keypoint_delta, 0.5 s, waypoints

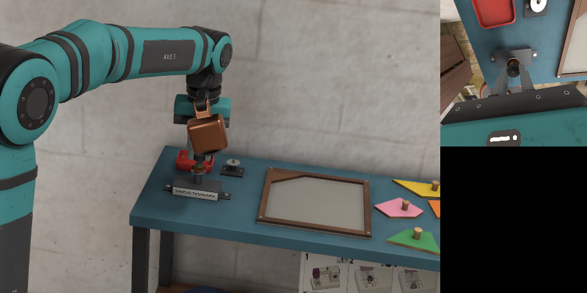R 8 692 1341, 0 100 0, 100 0 -4, 24. Camera 787, 3 45 89, 100 -7 0

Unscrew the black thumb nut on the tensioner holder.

R500500500535499479463499520
